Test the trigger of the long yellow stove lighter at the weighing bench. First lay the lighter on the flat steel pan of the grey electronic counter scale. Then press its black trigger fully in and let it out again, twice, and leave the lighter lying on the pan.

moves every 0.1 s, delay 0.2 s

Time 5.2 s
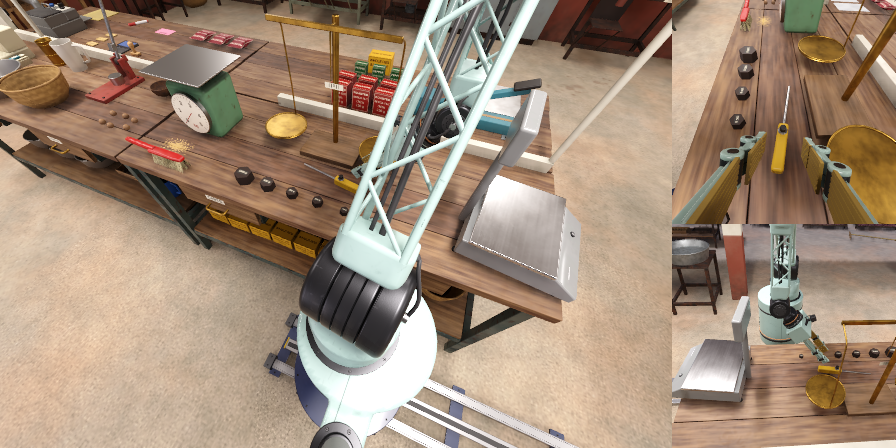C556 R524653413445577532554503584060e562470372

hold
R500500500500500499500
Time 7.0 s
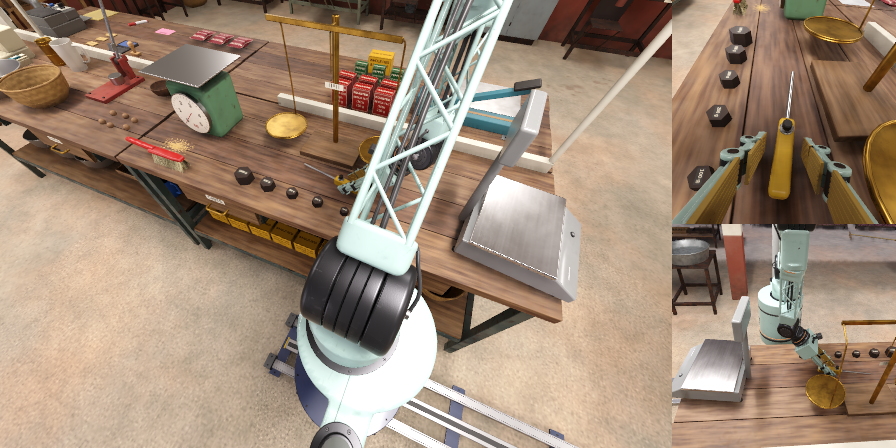C556 R512679418443574536554500584060e566498400

hold
R500500500500501500460
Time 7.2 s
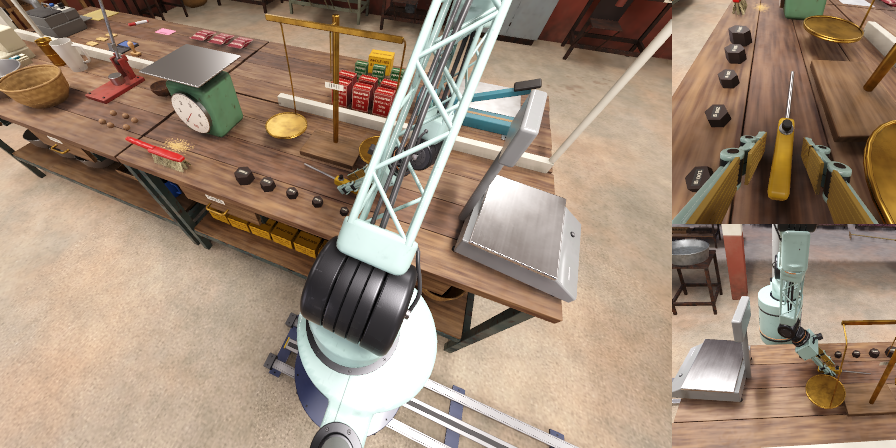C556 R512679419444574536554500584060e566499401

R500500500500501500460
R500500500500500500460
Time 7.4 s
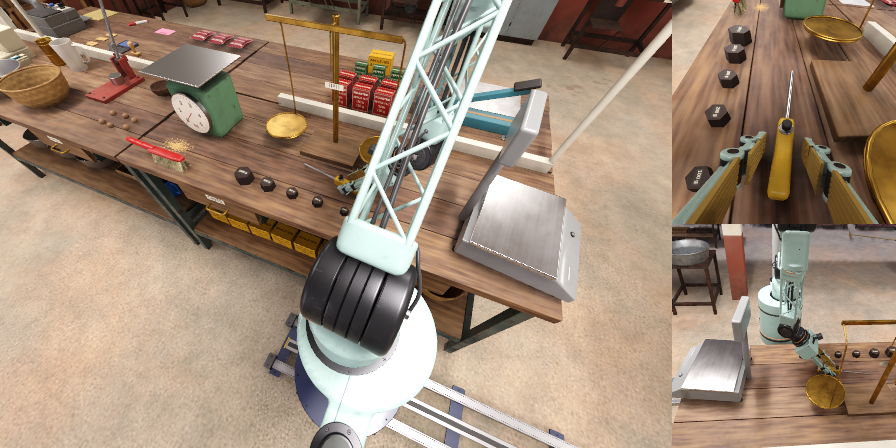C556 R512679419444574536554500584060e566499401

R500500500500499500460
R500500500500500500460
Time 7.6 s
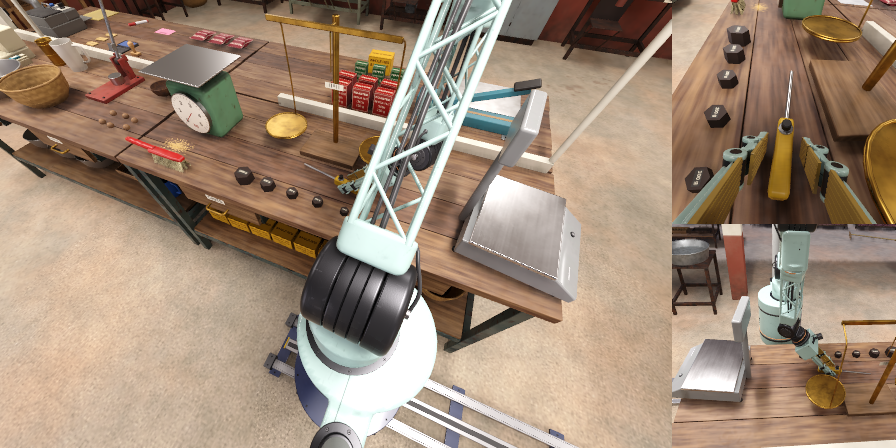C556 R512679419444574537555500584048e566499401

hold
hold
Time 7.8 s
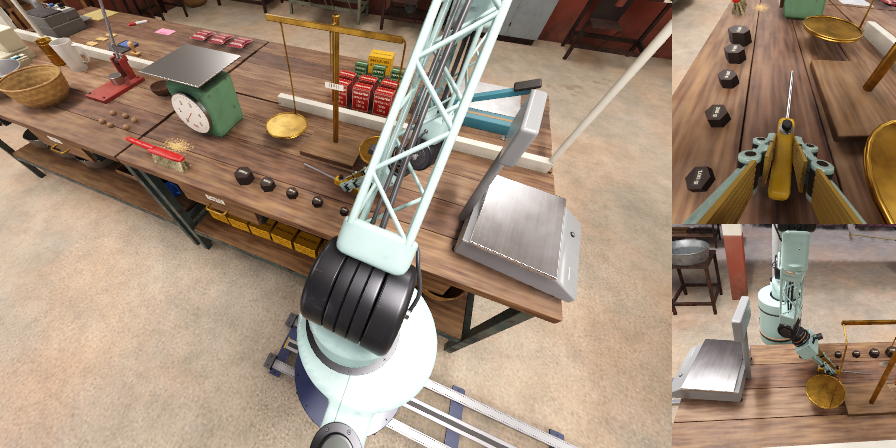C556 R512679419444574536554500584027e566499401

hold
hold
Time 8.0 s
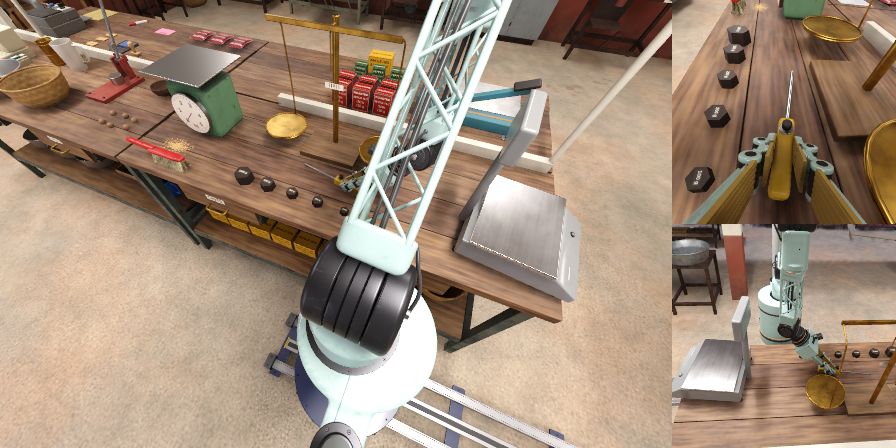C556 R512679419444574537555500584027e566499401

hold
R500493499
R500485498500499500500
R502472495499499500500
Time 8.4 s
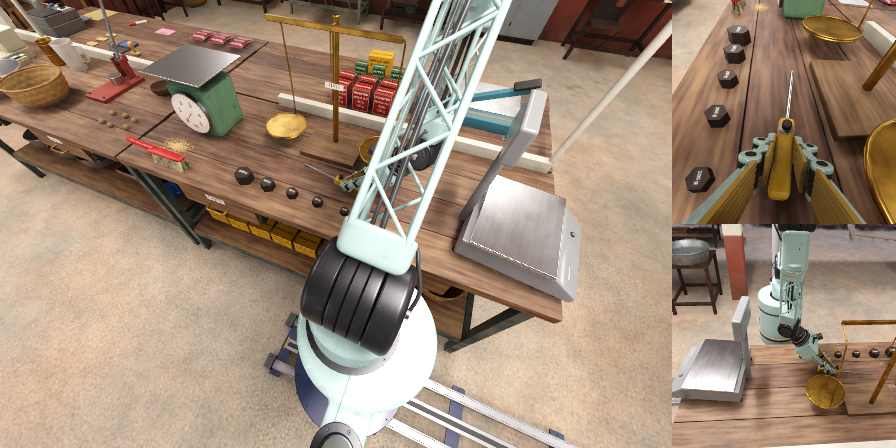C556 R512679419444574536555500584027e566499401

R505461491498498501500
R509453485498498501500
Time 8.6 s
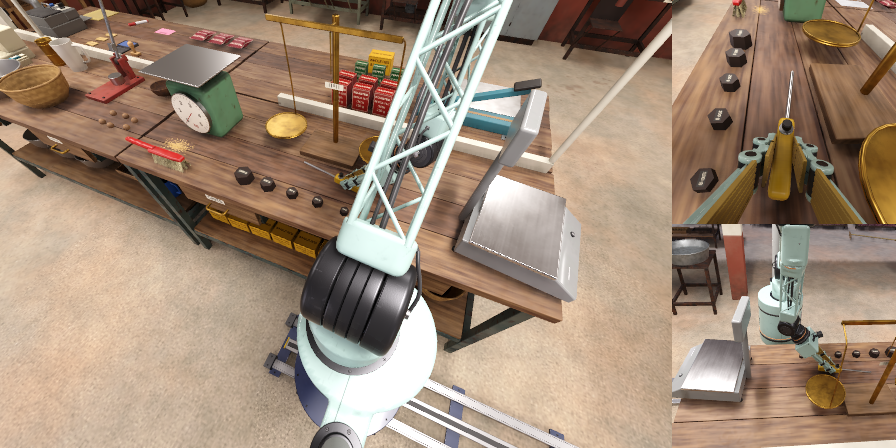C556 R512675418444574536554500584027e565496399

R512451482498497501500
R514451481498498500500
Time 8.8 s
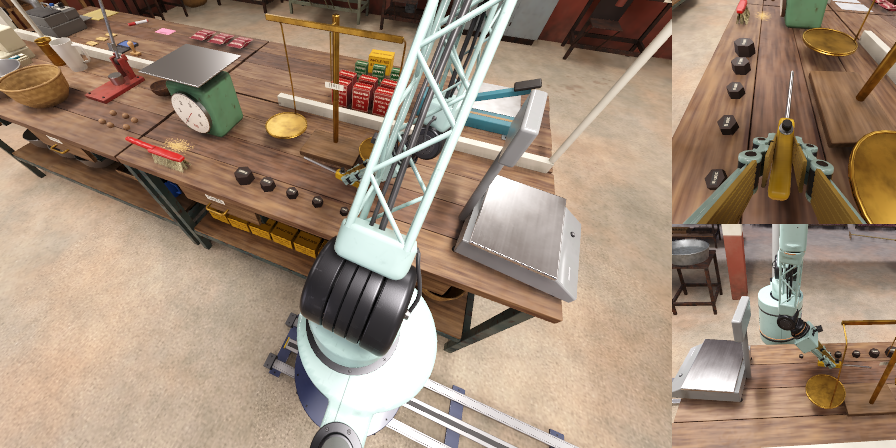C556 R514666416443575535554501584027e563487391

R516452480498498499500
R517452479
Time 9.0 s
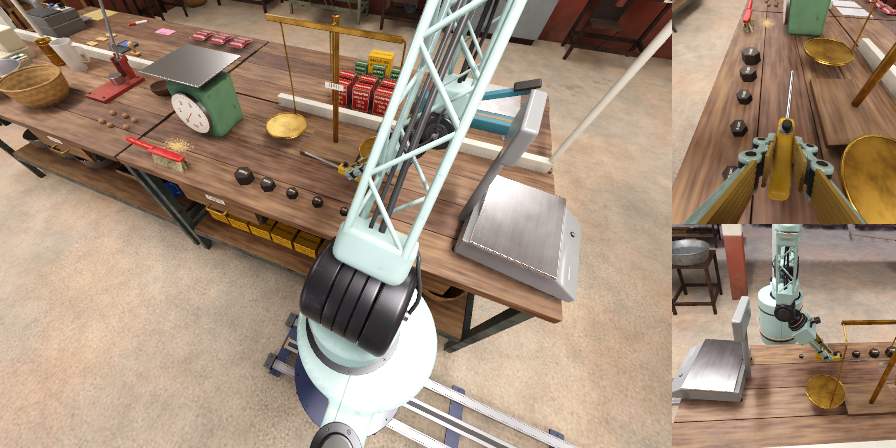C556 R516658413443575534553502585027e561476380

R518453479499499498500
R519454478
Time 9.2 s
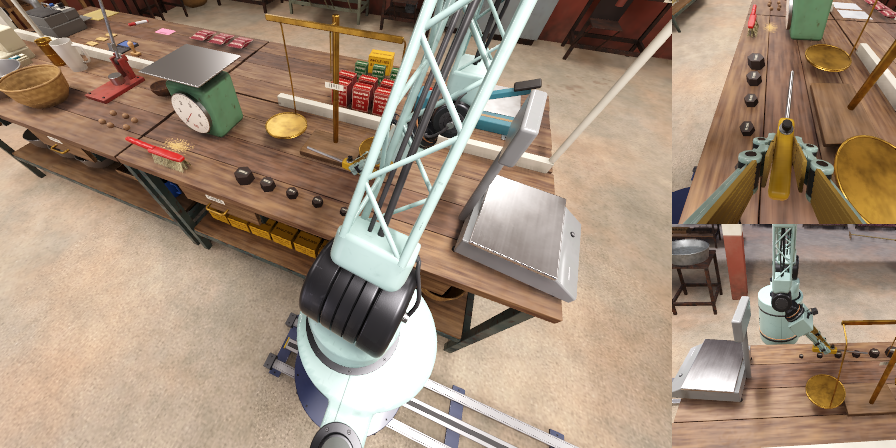C556 R520645408444576532552502585027e558466368

R519455476500500498500
R520456474500501498500
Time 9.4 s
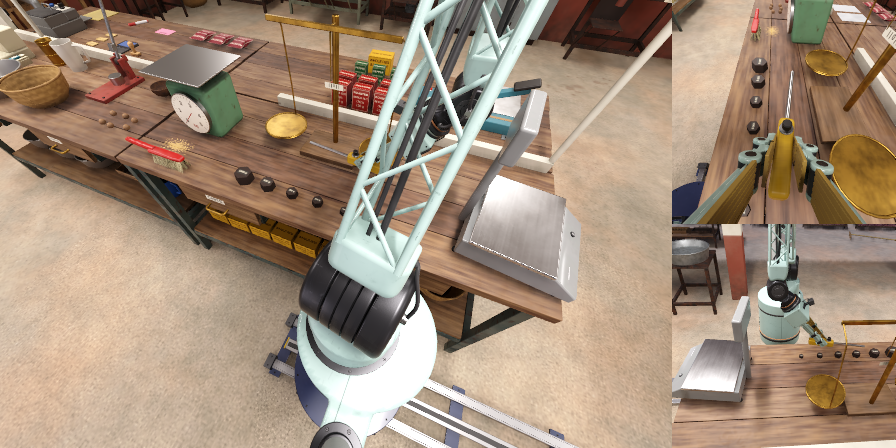C556 R524635403445577532552501585027e555458354

R519457472499502498500
R521460469499503498500
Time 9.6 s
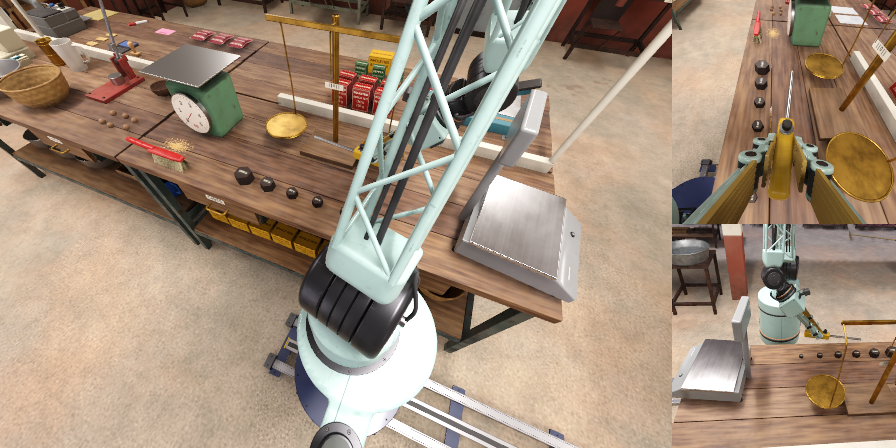C556 R528626398447578533553500585027e550450341

R523464467498503499500
R526469464498505499500
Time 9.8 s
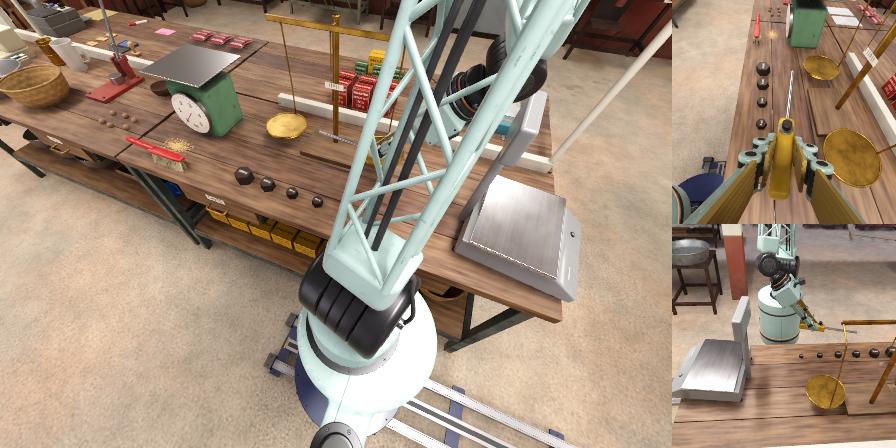C556 R532617392449579534555499584027e545444327

R530475463497506499500
R531482463497507500500
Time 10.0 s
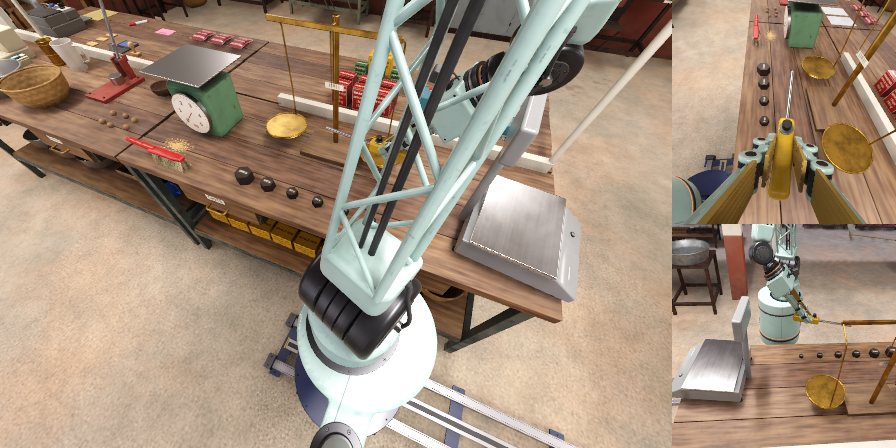C556 R536611387450579536557498582027e539440316

R532488466497508501500
R533493468497509501500
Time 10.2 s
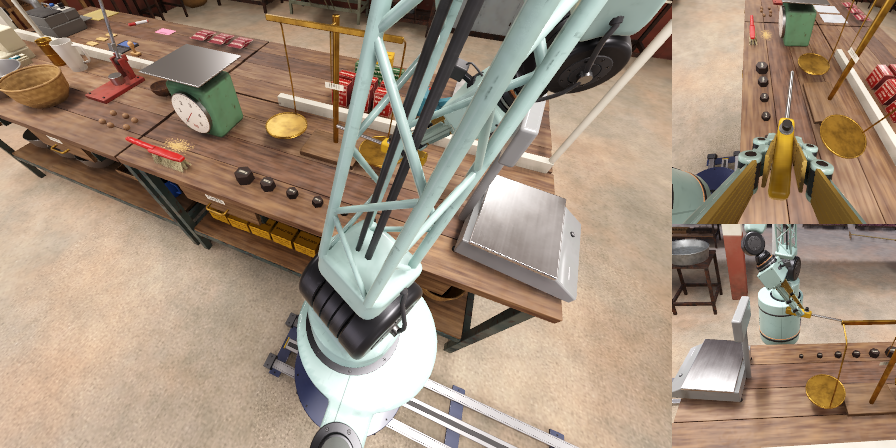C556 R544604377453580538562498578027e535438306

R533498469497509501500
R533501471497509501500
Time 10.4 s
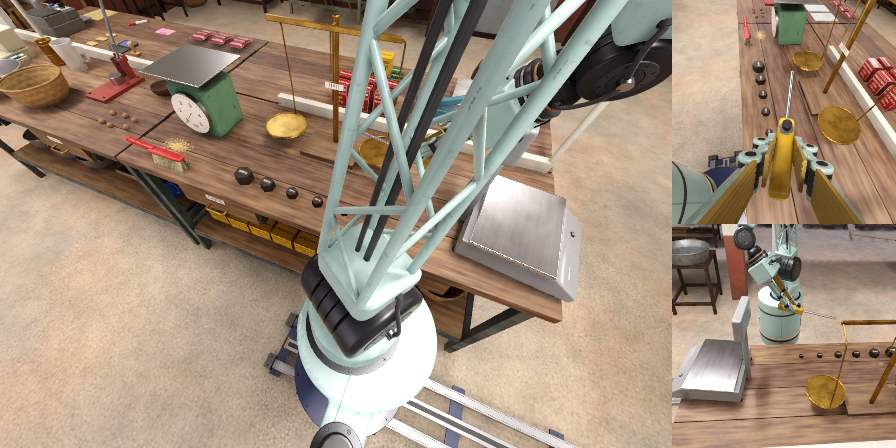C556 R550602370455579541567500574027e533437300

R533503471497509501500
R533504471498510501500
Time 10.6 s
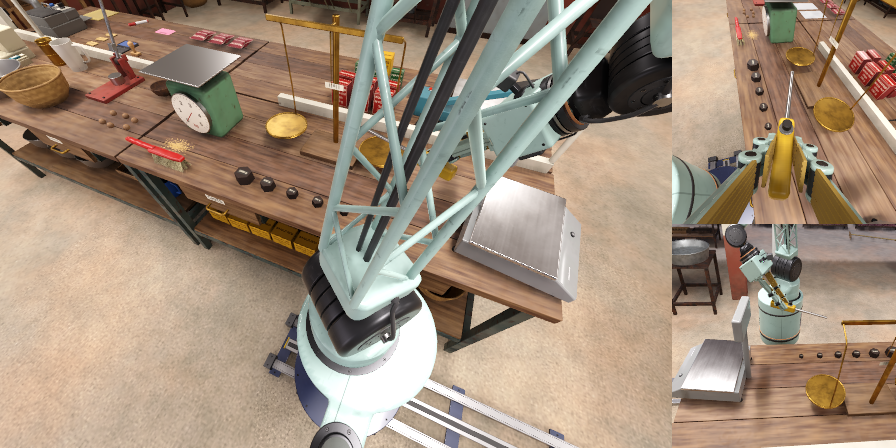C556 R557601363457579544572501569027e534437297

R534507470498511501500
R535509469498511501500
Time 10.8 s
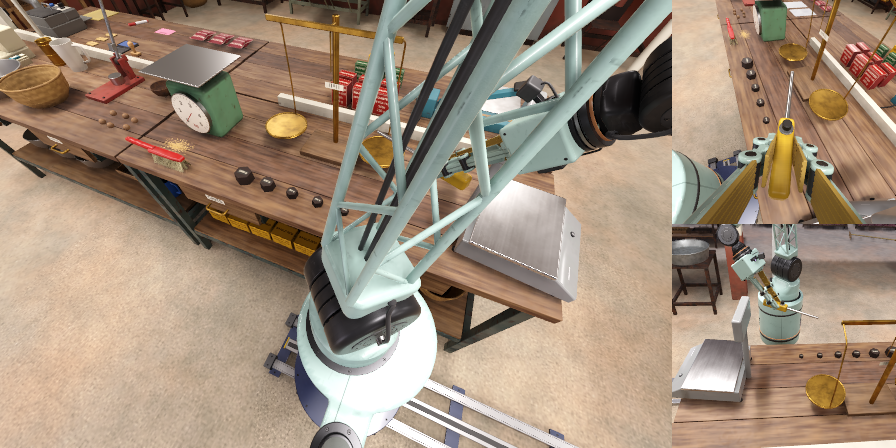C556 R564602357459578547577502564027e537437295

R536511468498511500500
R538513466497512499500
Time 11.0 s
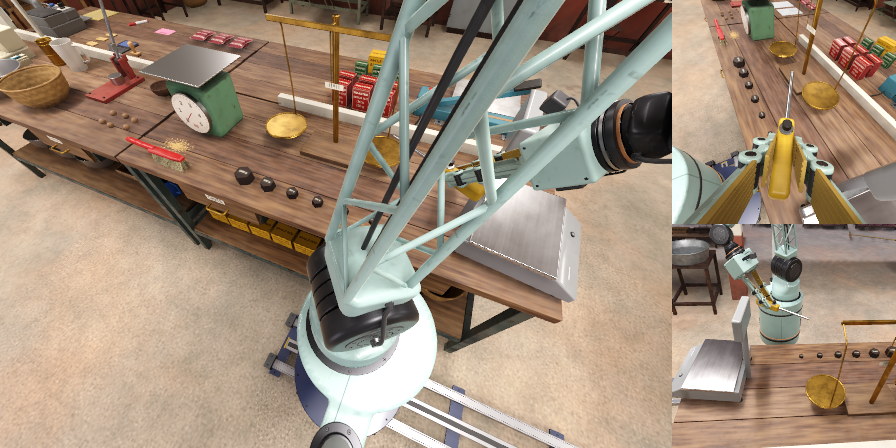C556 R571603351462577551582503557027e541438293

R539515464497512498500
R539518464495512498500
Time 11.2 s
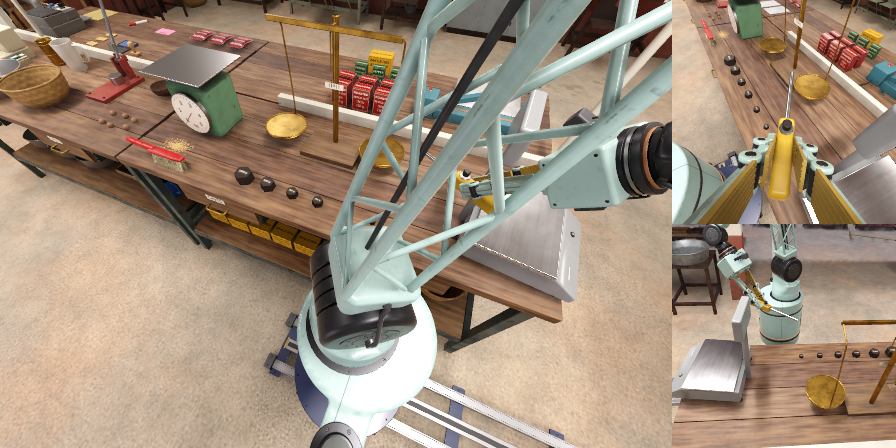C556 R579605344466577554587504550027e546439291

R540519464494512497500
R540520465493512496500
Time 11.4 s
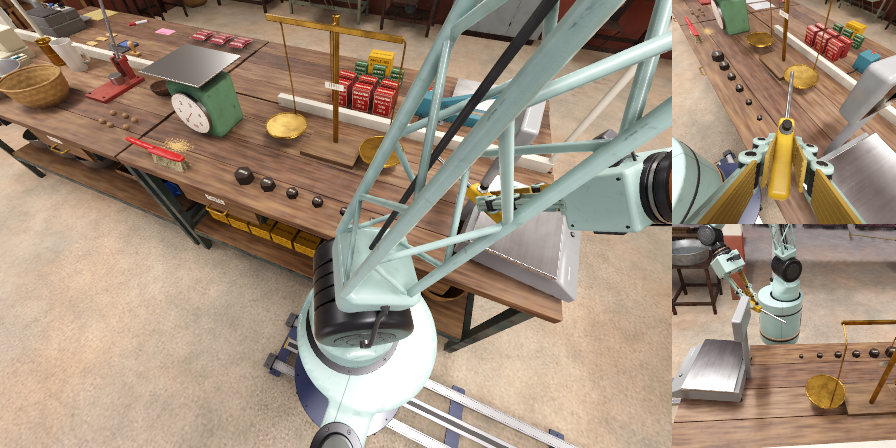C556 R587609337471578556591503542027e551440287

R541521468492512495500
R544522472491512494500
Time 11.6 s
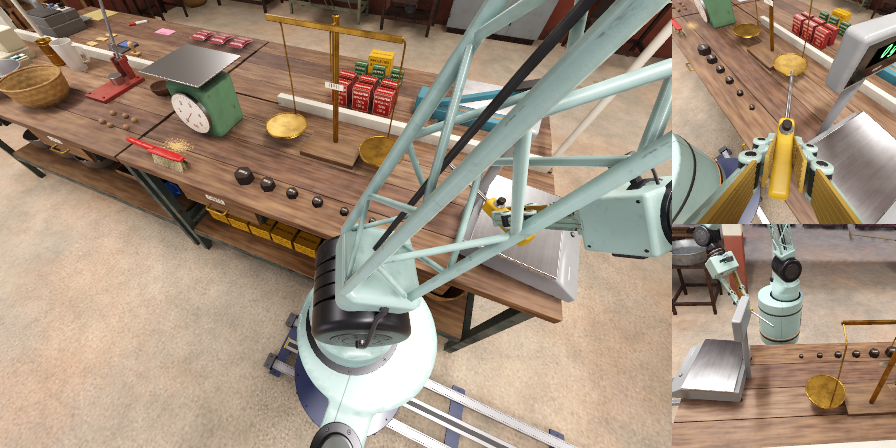C556 R595613329477580556594503534027e556441284

R546523480492512494500
R547524490495513495500
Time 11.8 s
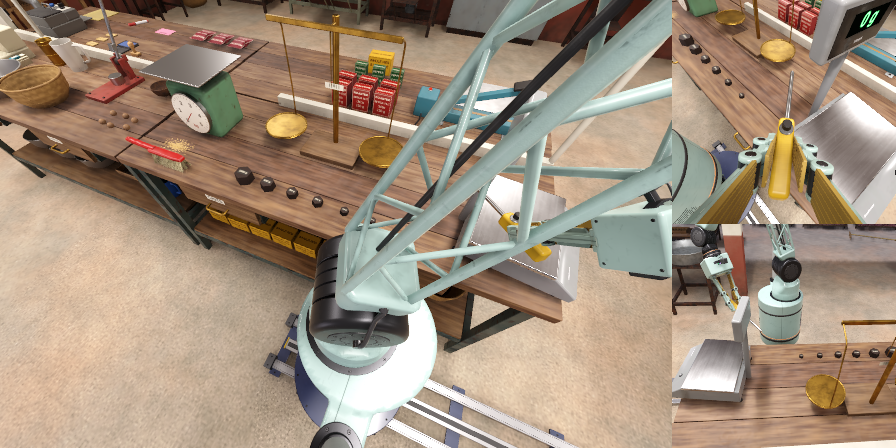C556 R604617323484582554597502526027e560443281

R546526505500513496500
R541526521505513498500
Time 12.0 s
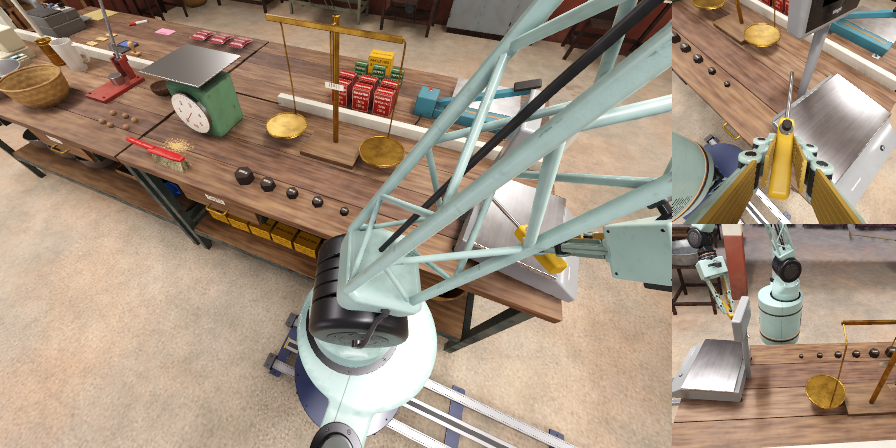C556 R613622319491585551598500518027e565444280

R536525533509514499500
R532525539511514499500
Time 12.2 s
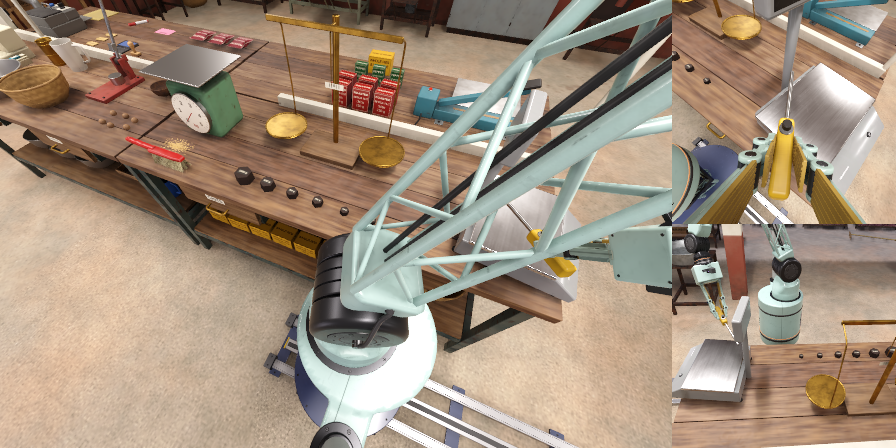C556 R620626320495585552599499511027e573448280

R528525538511513499500
R525525535509512499500
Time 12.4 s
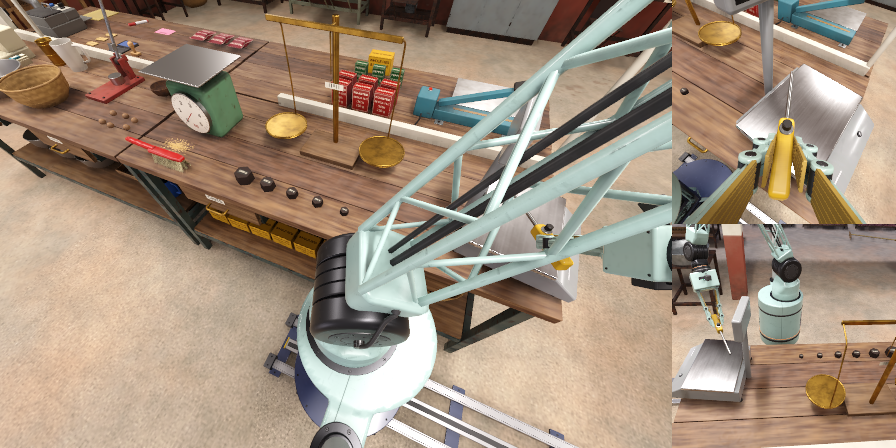C556 R629632329500582558600500500027e583452281

R520522529507510499500
R513517520504507499500
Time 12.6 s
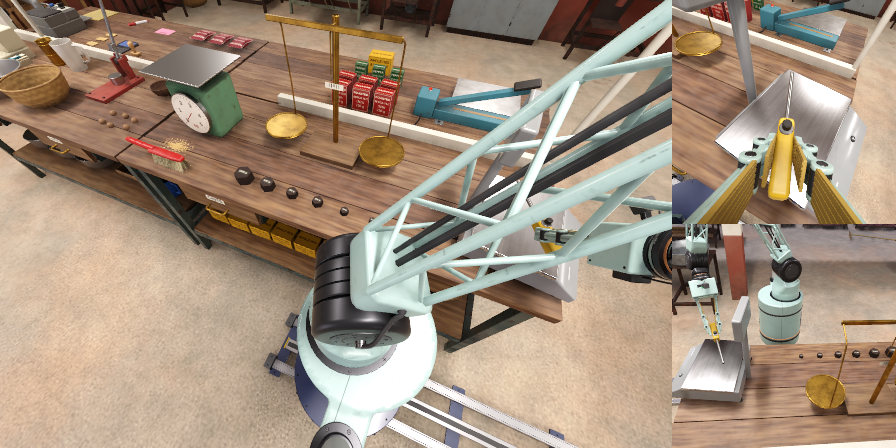C556 R635638337505578563600500491027e593458283

R506511510502504499500
R502505504
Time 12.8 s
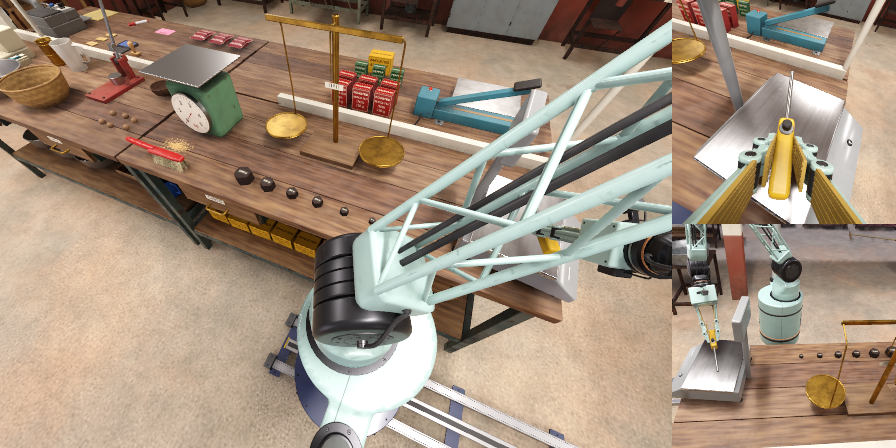C556 R639642342509575565599501485027e601463286

hold
hold
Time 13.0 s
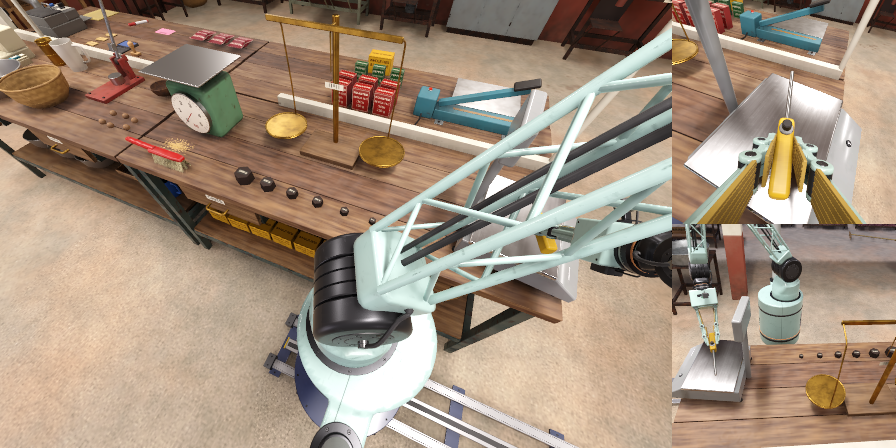C556 R640644344511575566599500483027e605465287

R500506500500501500500
R500513500
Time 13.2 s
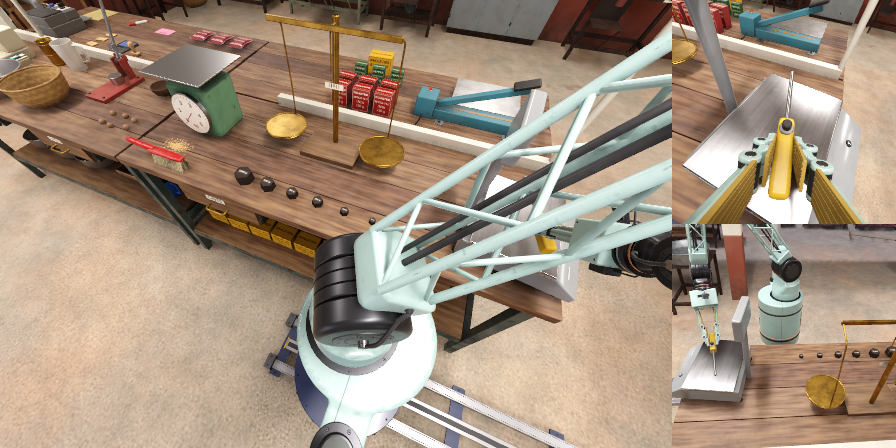C556 R640644344511574566599500483027e605466288

R500517501
R500517500
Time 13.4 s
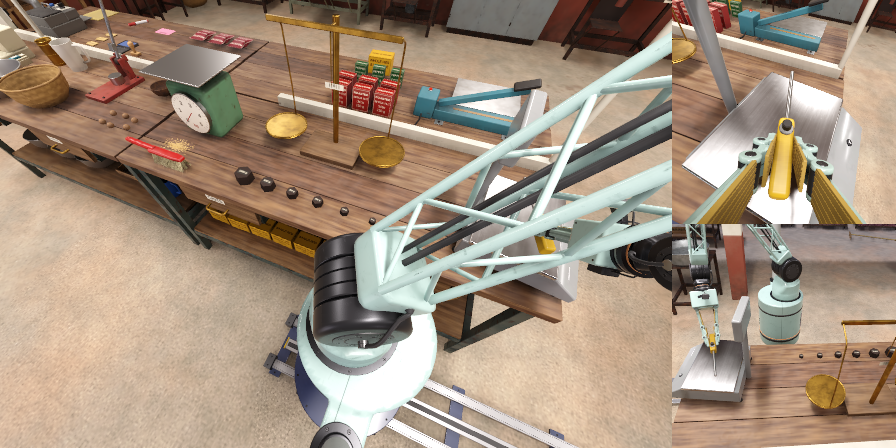C556 R640646344512575566598500482027e606466288

R500515500
R500511500
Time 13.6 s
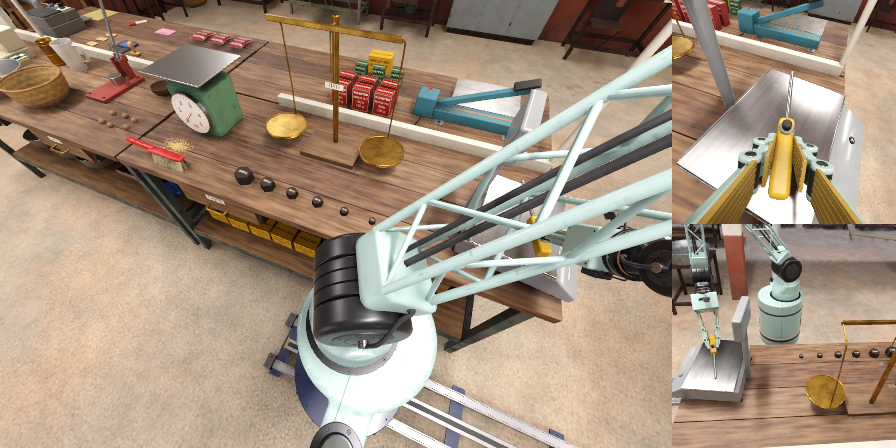C556 R640649344512574566598500482027e610469288

R500506500
hold
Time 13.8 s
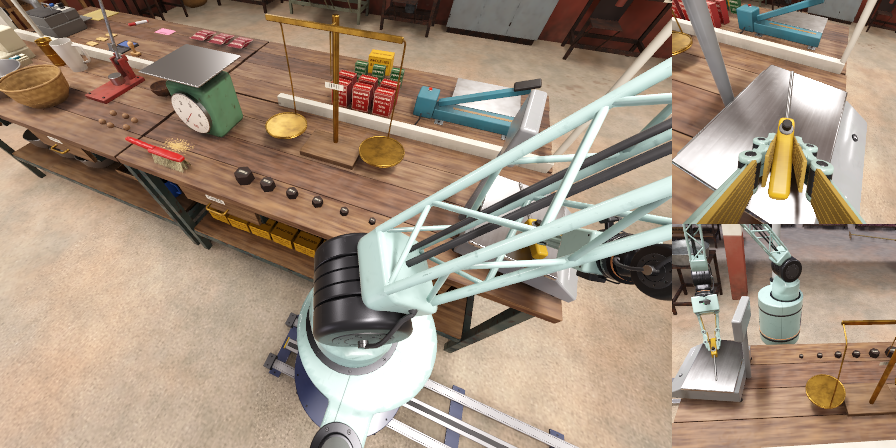C556 R640652344512574566598500482027e613472288

hold
R500502500500500500523
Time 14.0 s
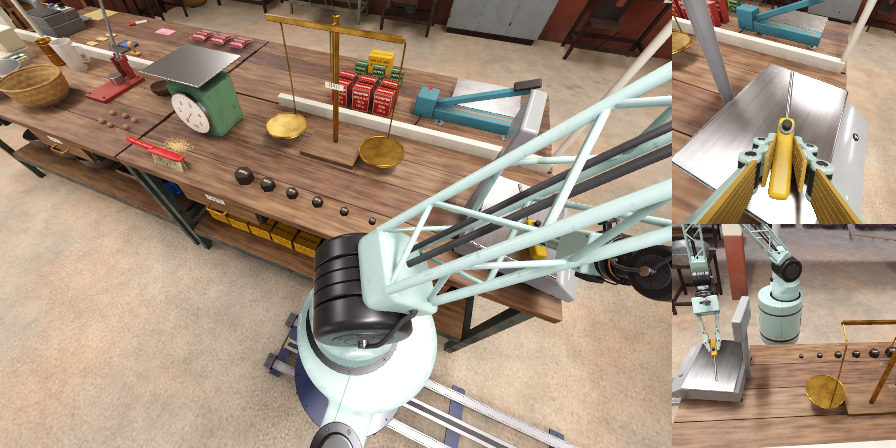C556 R640653344512574566598500482027e615473288

hold
hold
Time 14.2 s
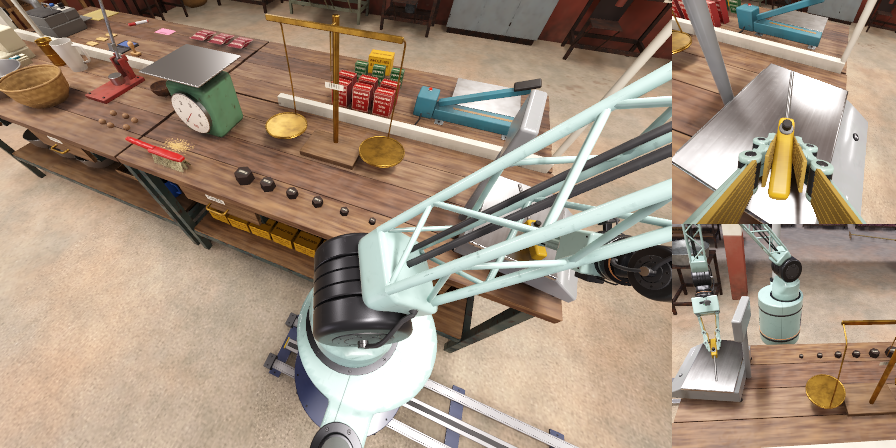C556 R640653344512574566598500482027e615473288

hold
hold
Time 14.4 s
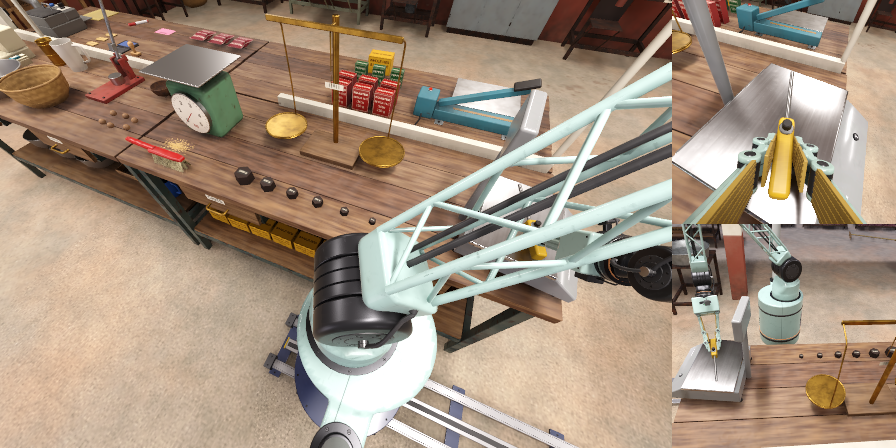C556 R640653344512574566598500482033e615473288

hold
hold
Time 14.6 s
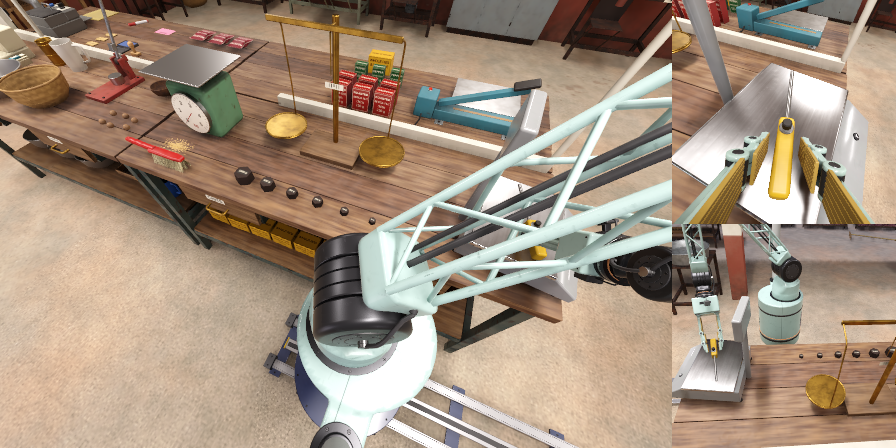C556 R640653344512574566598500482050e615474288

hold
R500495500
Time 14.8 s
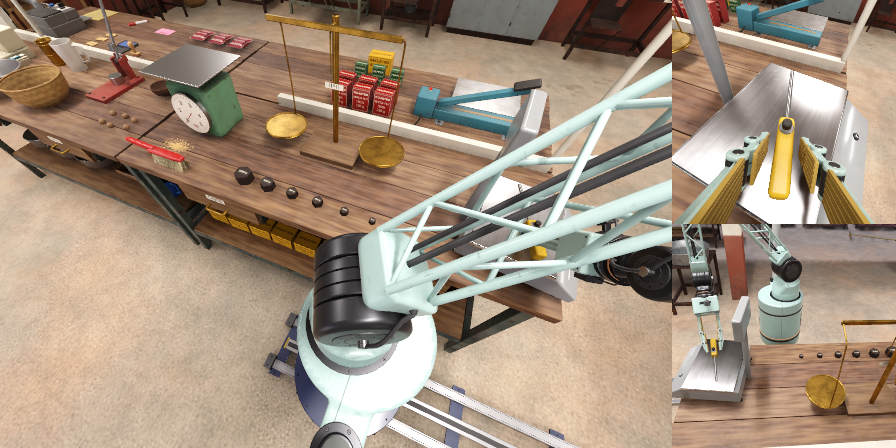C556 R640653344512574566598500482050e615474288

R500489500
R500479500
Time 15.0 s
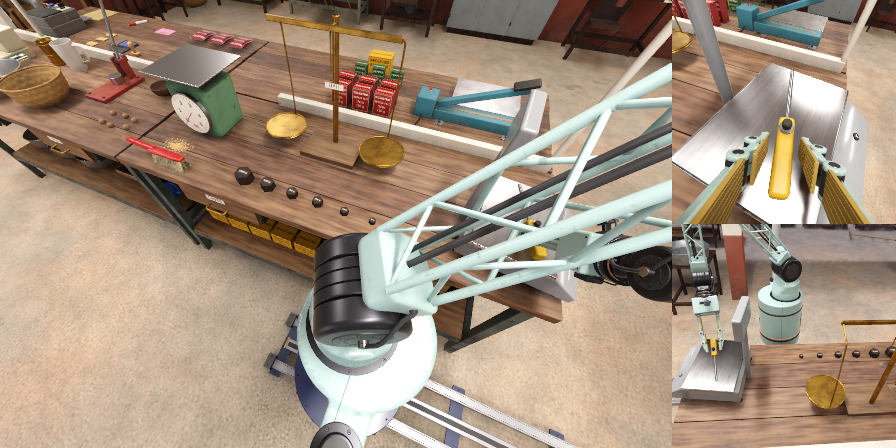C556 R640653344512574566598500482050e615474288

R500472501500500500460
R500467504500500500460
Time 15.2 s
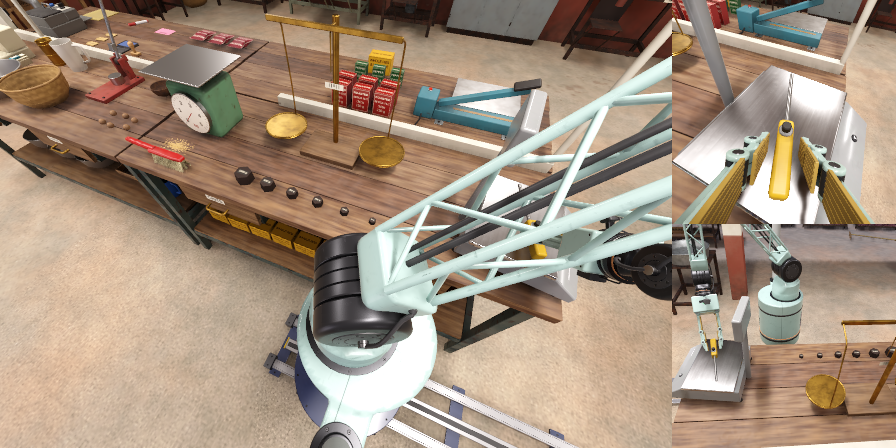C556 R640650344512574566598500482050e613472288

R502469508500500500460
R503480514
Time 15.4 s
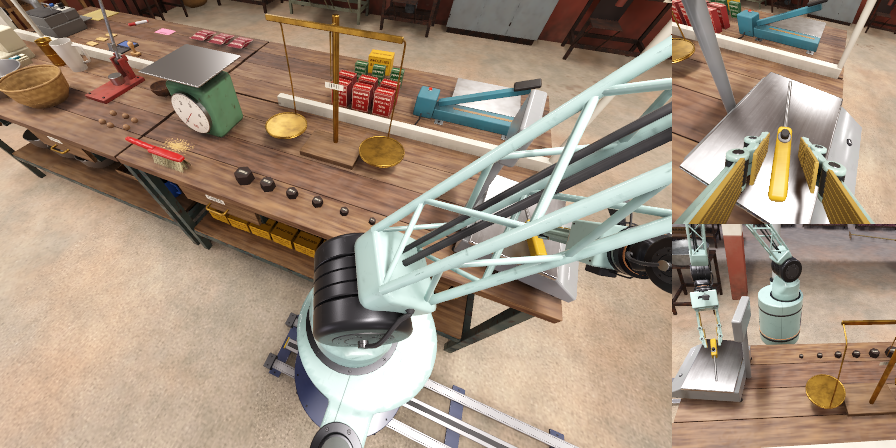C556 R640644344512574566598500482050e607467288

R503491518500500500460
R504500516
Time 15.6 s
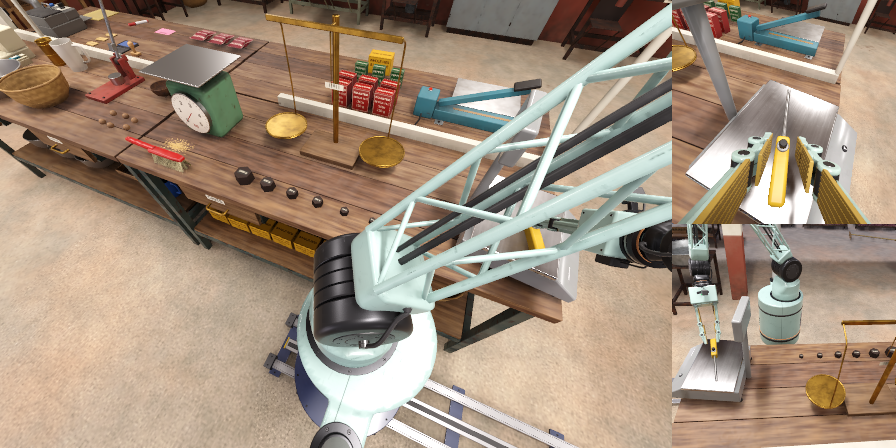C556 R640637347512575566598500482033e599462289

R502502512
R502502505
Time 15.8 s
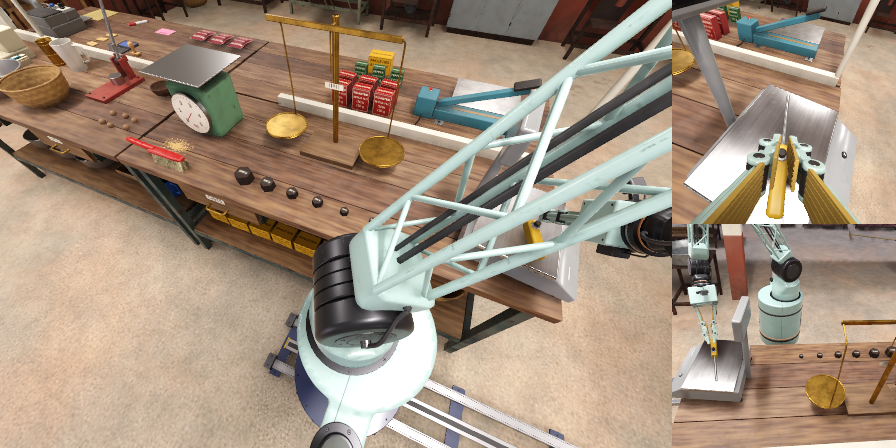C556 R641637350512575565598500482010e597460292

R501501502
R500500500
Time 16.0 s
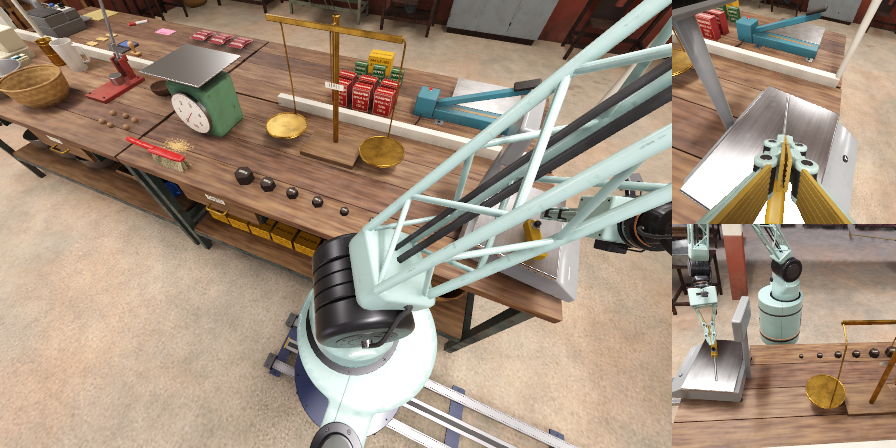C556 R641637352512575565598500482000e597460294

hold
hold
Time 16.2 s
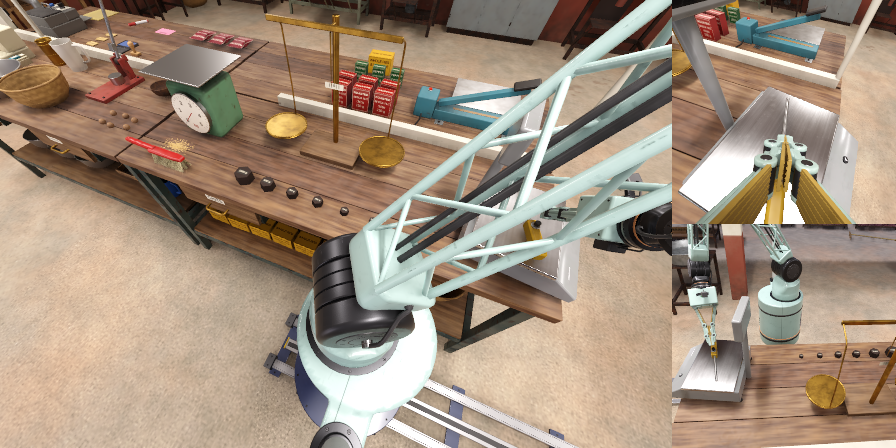C556 R641637353512575565598500482000e598461294

hold
hold
R499505500
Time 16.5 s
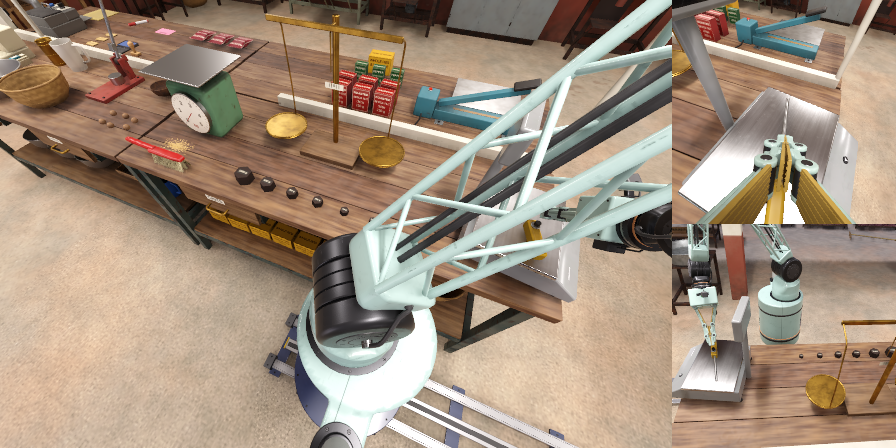C556 R641637353512574566598500482000e598461294

R499510501
R499513501
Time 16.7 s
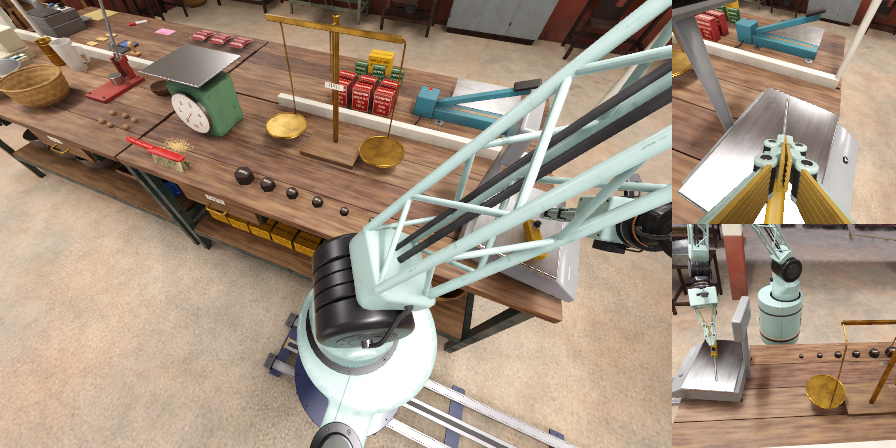C556 R641637353512574566598500482000e598461294

R499513501
R499513500
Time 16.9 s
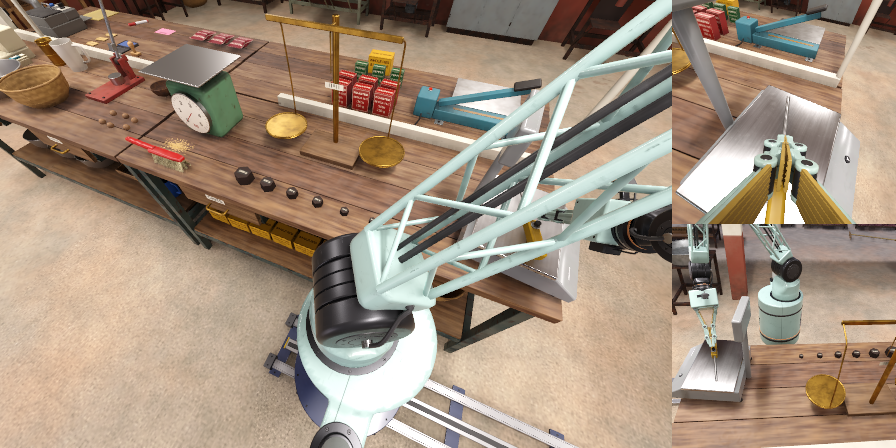C556 R641640353512574566598500482000e600462294

R500513500
R499515500
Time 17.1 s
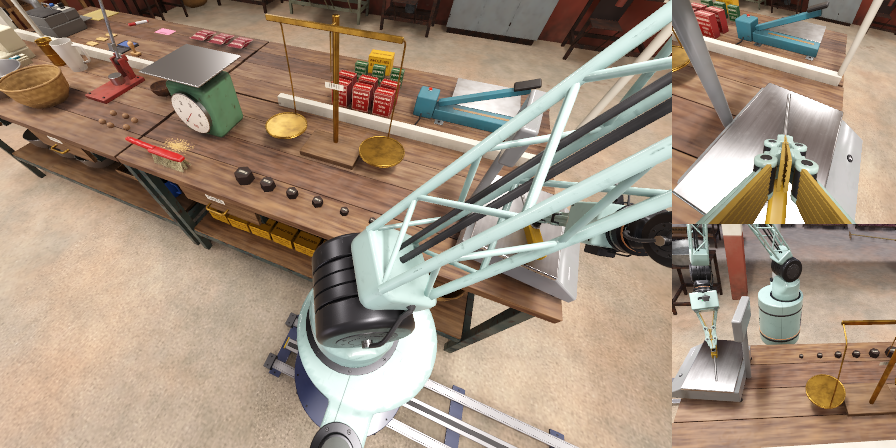C556 R641642353512574566598500482000e603464294

R500515500
R499516500
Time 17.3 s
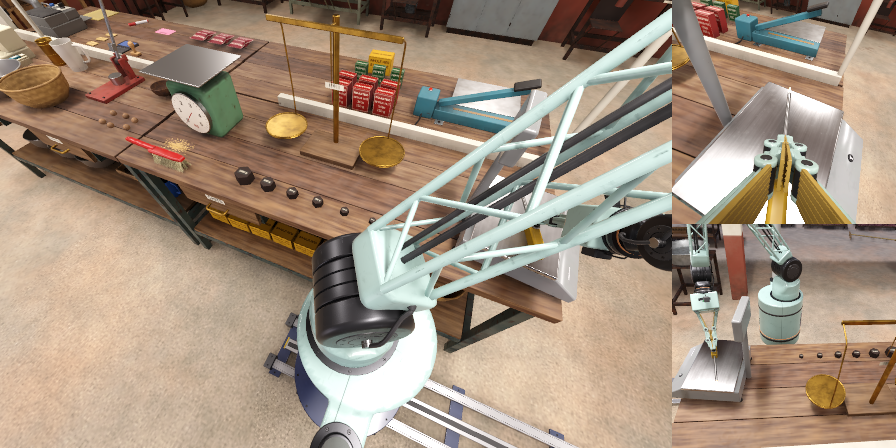C556 R641643353513573567598499482000e605466294

hold
hold
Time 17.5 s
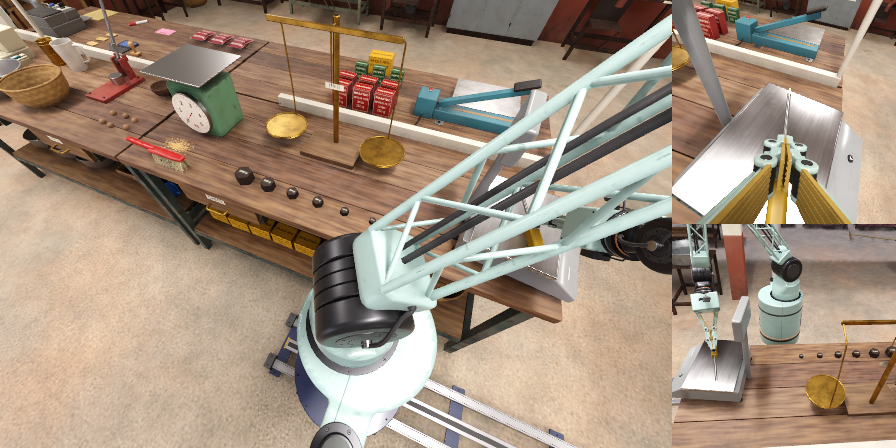C556 R641644353513573567598499482000e606466294

hold
R500517500
